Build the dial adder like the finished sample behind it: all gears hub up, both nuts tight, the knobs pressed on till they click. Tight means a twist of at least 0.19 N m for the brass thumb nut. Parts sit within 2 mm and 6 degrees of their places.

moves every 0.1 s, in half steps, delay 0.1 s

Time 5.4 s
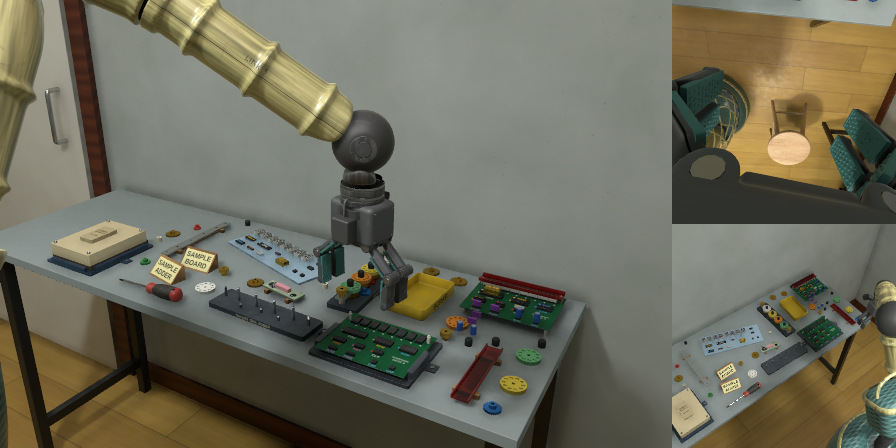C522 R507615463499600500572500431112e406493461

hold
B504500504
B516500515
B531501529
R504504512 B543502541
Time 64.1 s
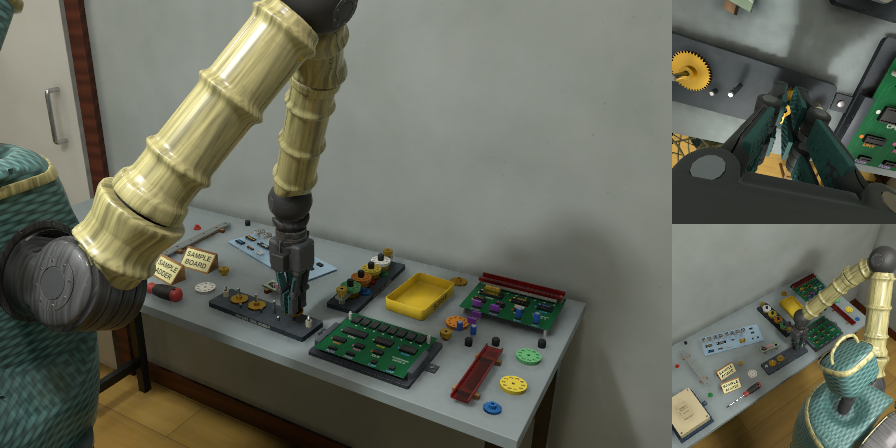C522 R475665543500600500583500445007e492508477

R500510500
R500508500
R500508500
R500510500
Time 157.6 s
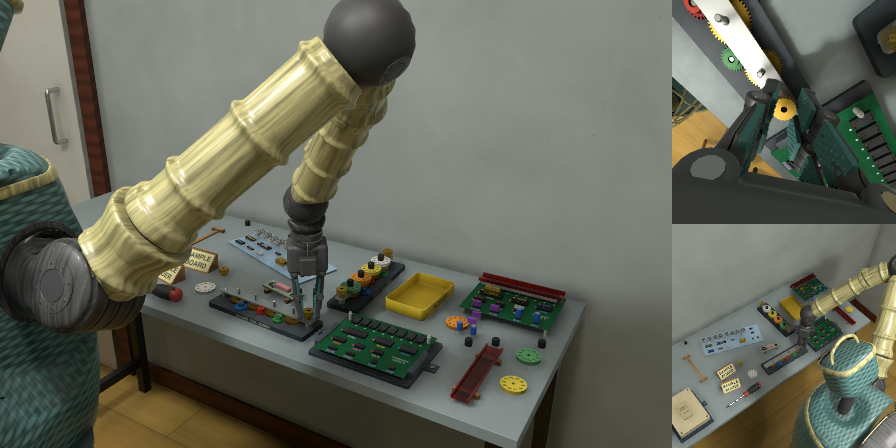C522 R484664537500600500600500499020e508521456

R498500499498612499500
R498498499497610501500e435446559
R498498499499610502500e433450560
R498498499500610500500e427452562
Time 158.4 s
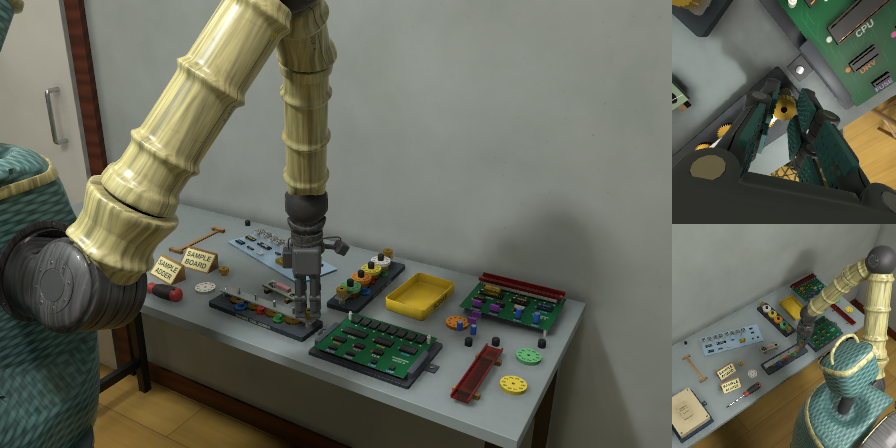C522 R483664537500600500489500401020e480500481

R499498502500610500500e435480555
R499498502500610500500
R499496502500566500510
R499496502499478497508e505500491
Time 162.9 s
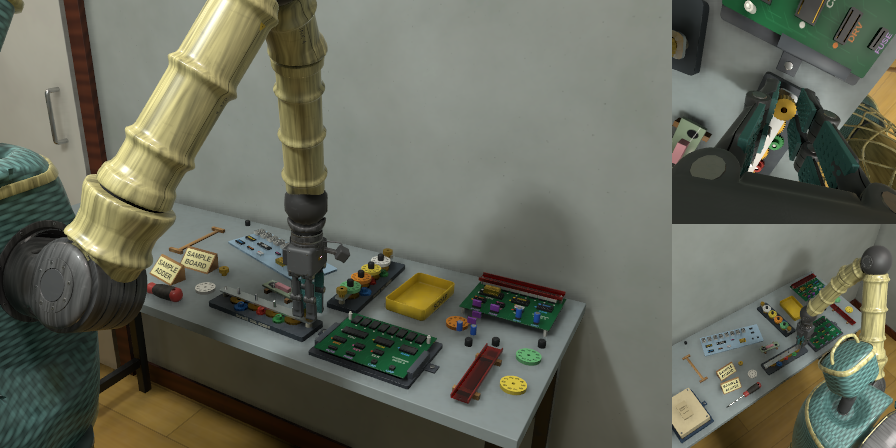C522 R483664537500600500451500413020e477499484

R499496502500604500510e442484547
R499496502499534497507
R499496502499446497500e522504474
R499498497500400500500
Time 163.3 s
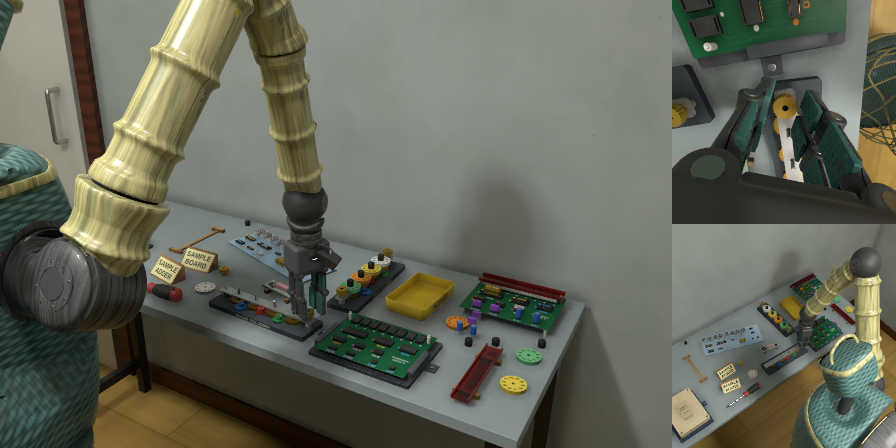C522 R483664538501600500419500441027e466496493

R501500496500390500500
R498498499500390500500e567524442
R497498501498390499500e575532436
R500500500500392500500
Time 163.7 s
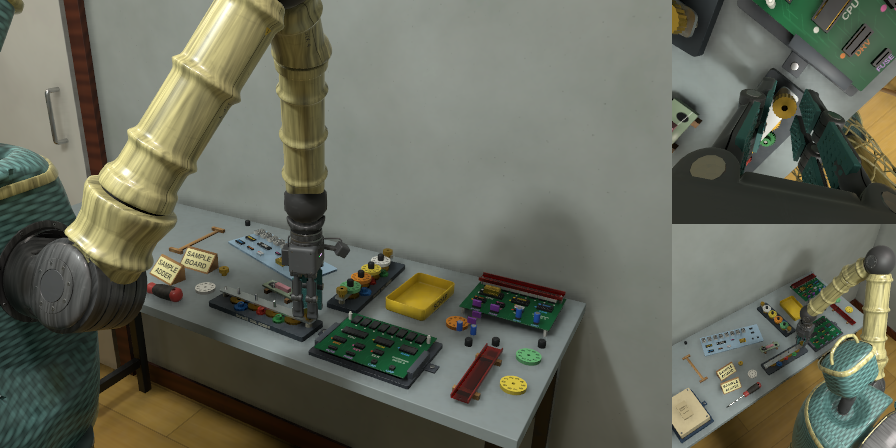C522 R483663538500600500489500401028e479500480

R501502498500392500500e573544438
R500500500501390498500e573550438
R498500499501390498500
R498500499500392500500e563554447
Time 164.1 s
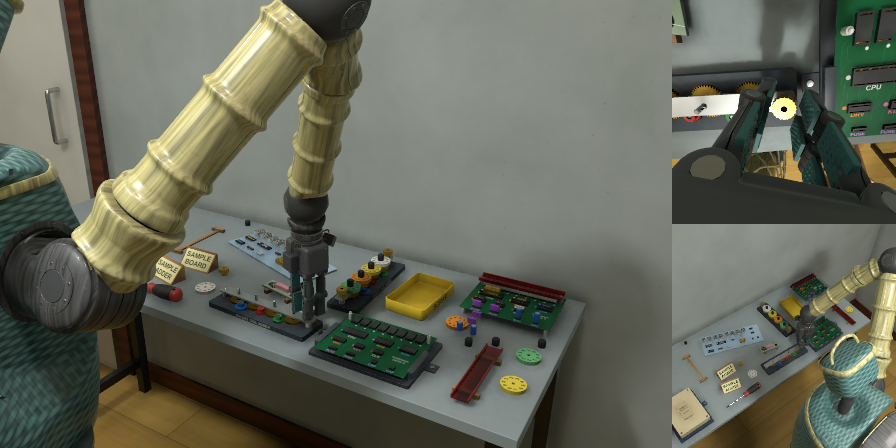C522 R484663538500600500566500425028e496509466

R500500500500392500500e559558450
R500500500500390500500e553556456
R499500502501392498500e546552464
R499500502501394498500
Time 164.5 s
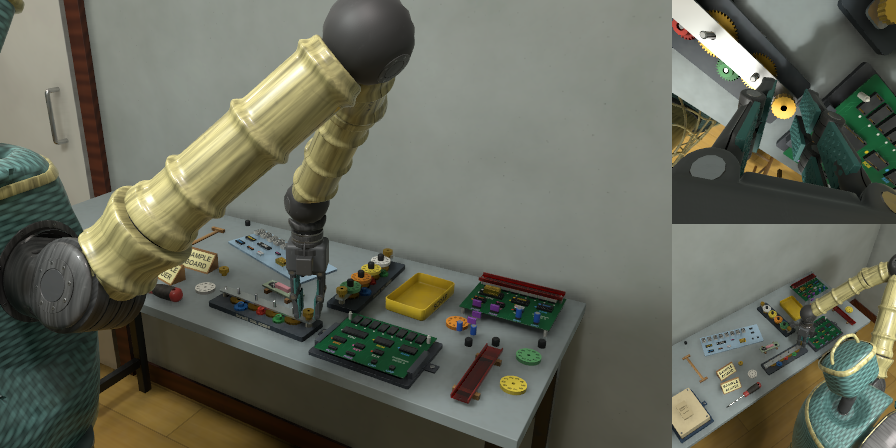C522 R484664537500600500600500498028e508521455

R498502499500394500500e534546472
R498502499500394500500e531546473
R500502500501396498489e527542478
R499502502501452498500
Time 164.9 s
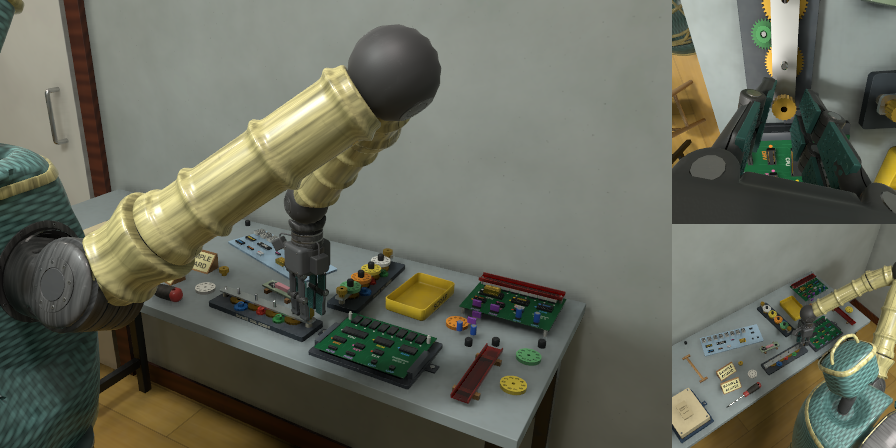C522 R484664538500600500570500571028e516532449

R497500501500538500500e492488510
R499500502500588500500
R500500500500604500500e471458525
R500500500500606500500
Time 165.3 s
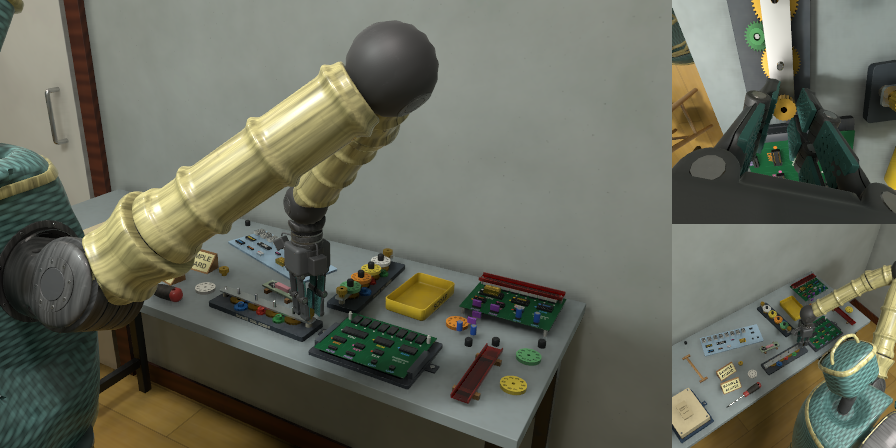C522 R484664538500600500588500548021e516530450

R500500500499608502500e462454533
R500500500499610502500e459452536
R498498499498610499500e452450542
R498498499498610499500
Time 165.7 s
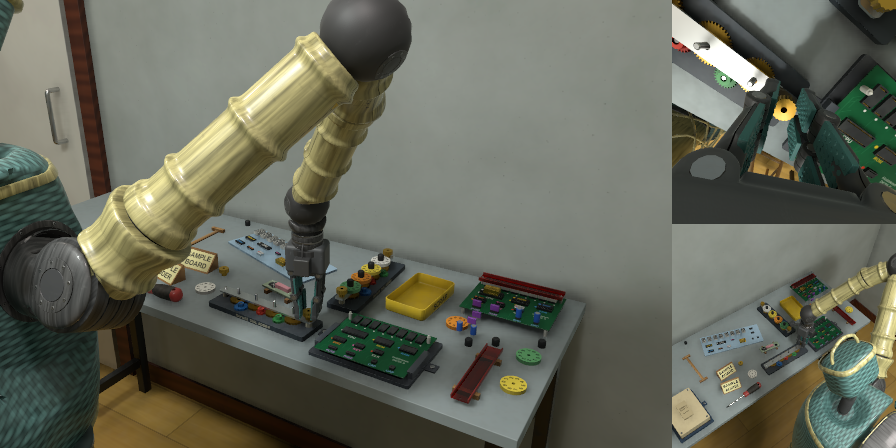C522 R484664538500600501595501467021e508521456

R498498499500610500500e440446552
R498498499500608500500
R498498499497608501500e433450560
R497498501497610501500e430456561
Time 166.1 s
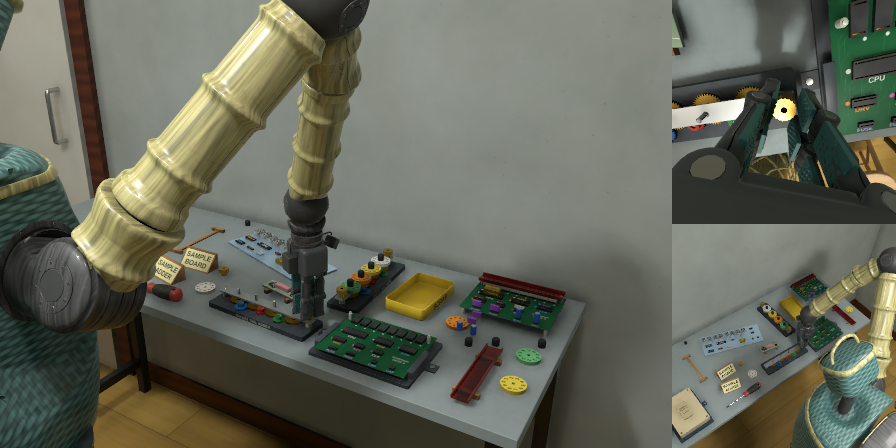C522 R484664537500600501540501408021e495509468

R499498502500610500500
R499498502500610500500e425464564
R499498502498610499500
R500500500500486500500e509504493
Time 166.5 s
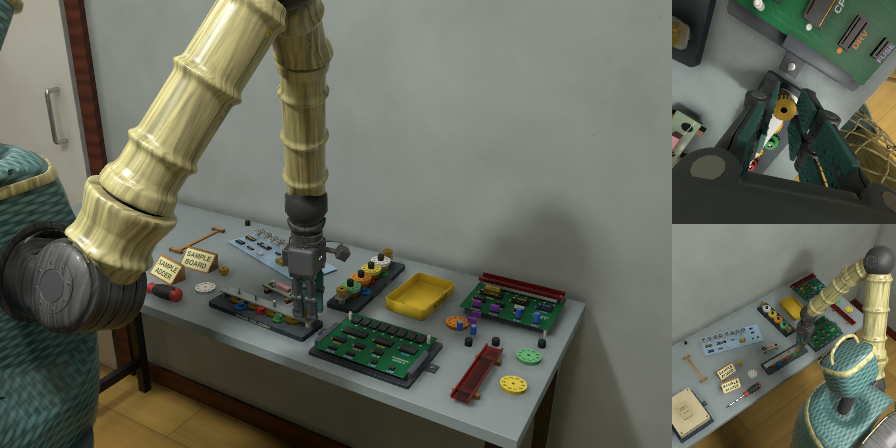C522 R483664537500600500459500409022e480501481

hold
hold
hold
hold
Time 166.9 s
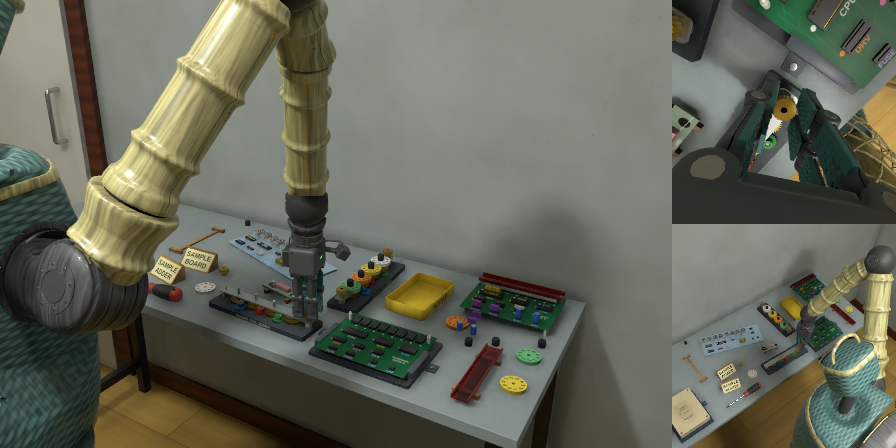C522 R483664537499600500474500404021e481501480

R500500500500498500490
hold
hold
R500500500500504500500
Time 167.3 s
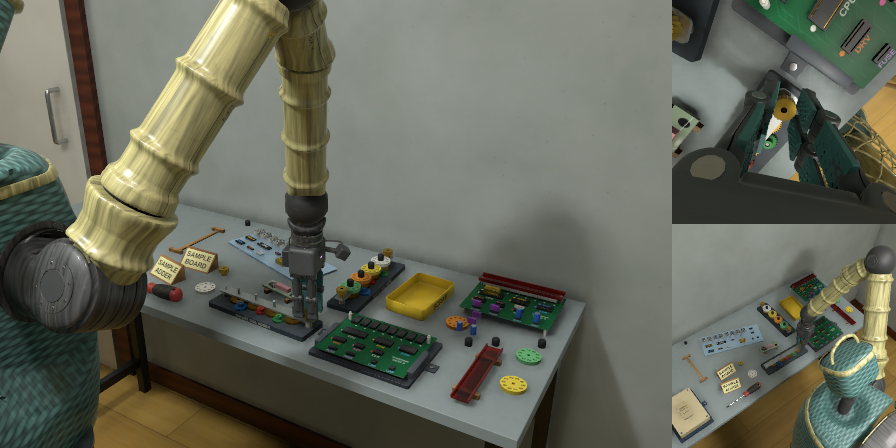C522 R483664537499600500474500403021e481501480

R500500500500512500500
R500500500500516500500
R500500500500516500500
R500500500500512500500
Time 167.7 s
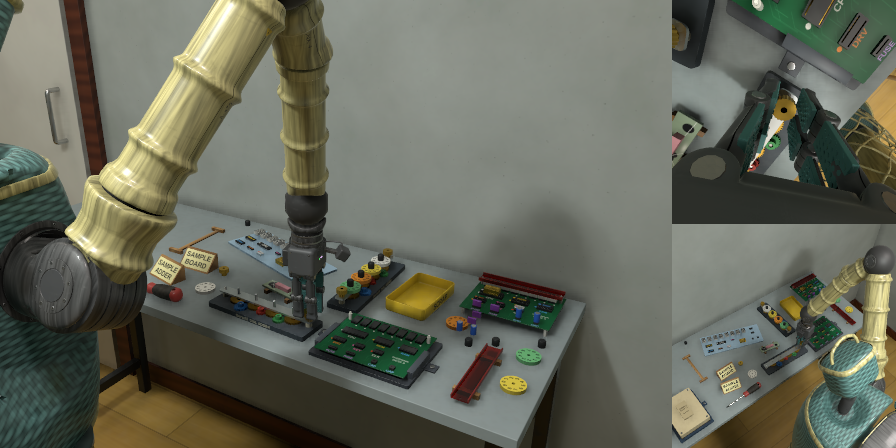C522 R483664537499600500466500406021e480500481

R500500500500508500500
R500500500500508500500
R500500500500508500500
R500500500501506498500
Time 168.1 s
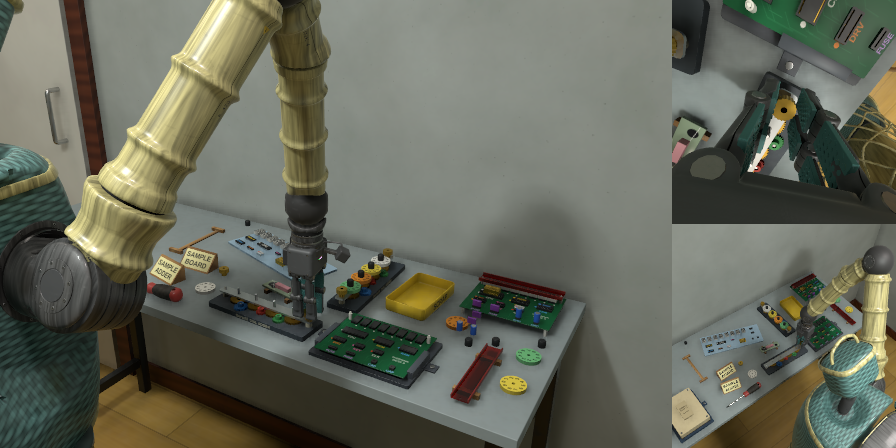C522 R483664537499600501460500408021e479500482

R500500500501506498500
R500500500500508500500
R500500500500508500500
R500500500500508500500
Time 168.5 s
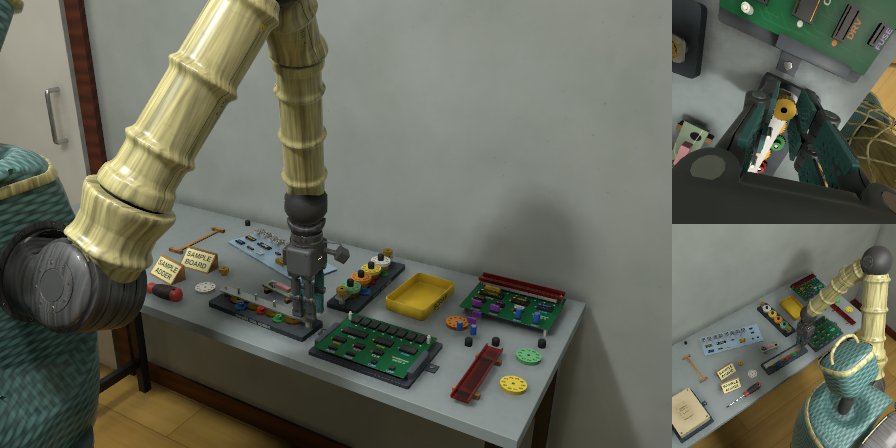C522 R483664537500600501457500410021e477499483

R500500500500508500500
R500500500500506500500
R500500500500506500500
R500500500500500500500
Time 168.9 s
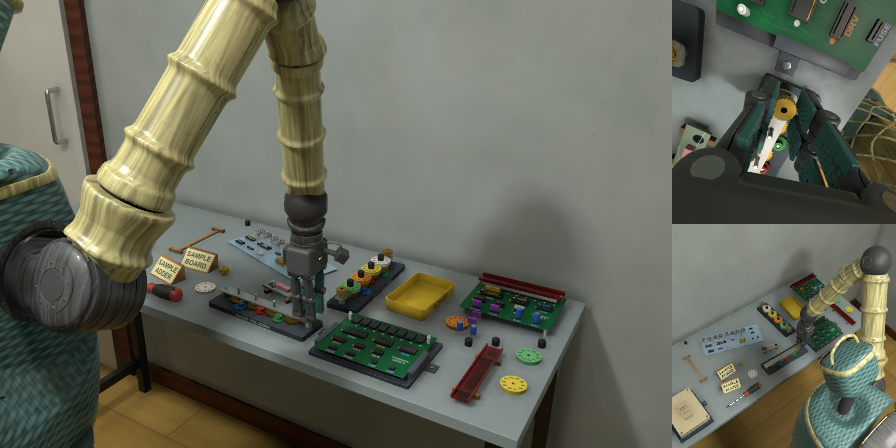C522 R483664537500600501454500411021e477499484

hold
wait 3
R500500500500498500510
R500500500500498500507
hold
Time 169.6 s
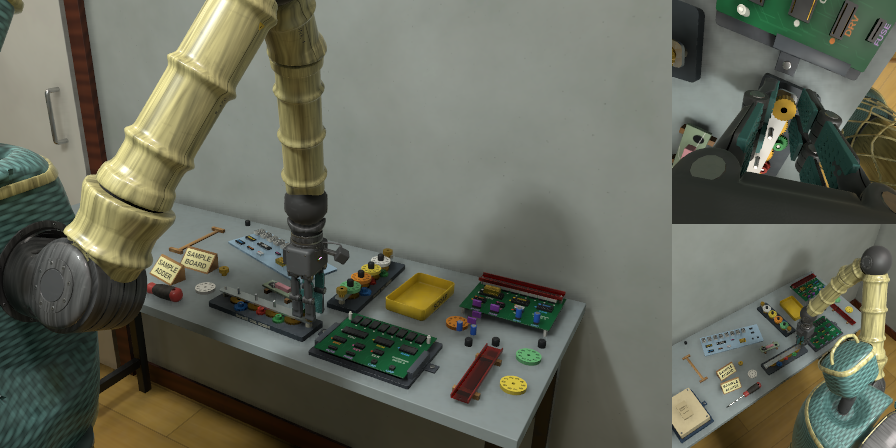C522 R483664537500600501454500411030e476499484

hold
R498498499
R498486499
R497474503498498499516
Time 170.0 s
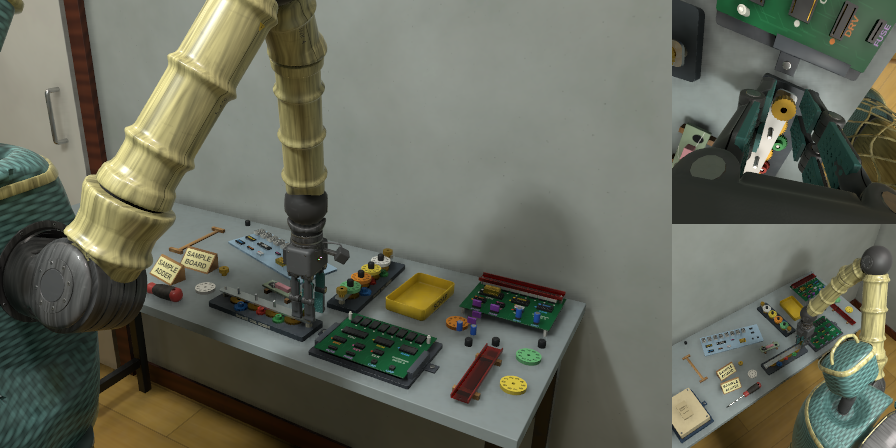C522 R483664537499600501454500411028e477499484

R485466516499486497500
R472464534501472498500
R456474554500464500500e506504500
R445486567500462500500e508512524
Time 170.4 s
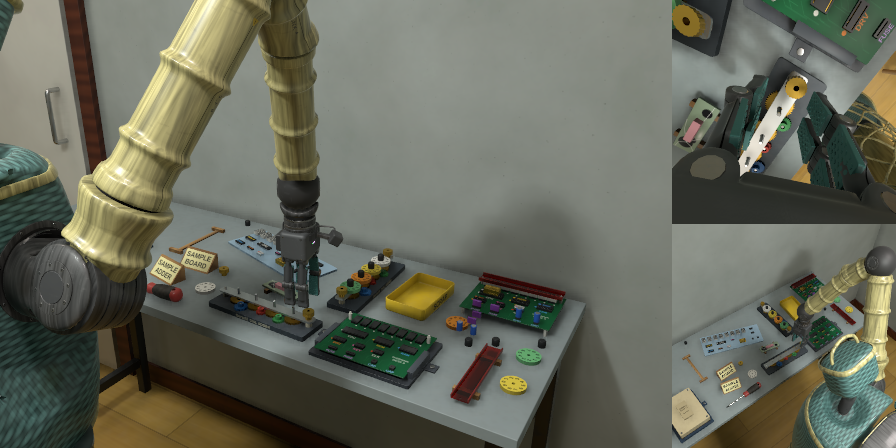C522 R479657543501600500467501405044e474497480

R440496574500462500500
R438498575500462500500
R438498573500462500500e505520549
R439500571501462503500e510522548
